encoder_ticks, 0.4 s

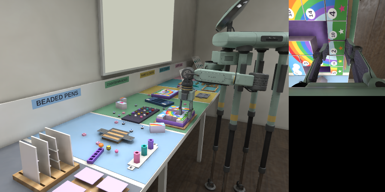R joints -118 94 81 133 81 94 100, 444 272 53, 0 0 -100, -90 43 0, 42. Torso joints 619. Base. Camera 614 1395 460, 7 -96 -26, -100 -7 1
706,3121,2971,3558,2968,3113,3185,42,619,0,0,2048

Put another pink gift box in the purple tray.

706,3129,2952,3554,2951,3121,3186,53,619,0,0,2048
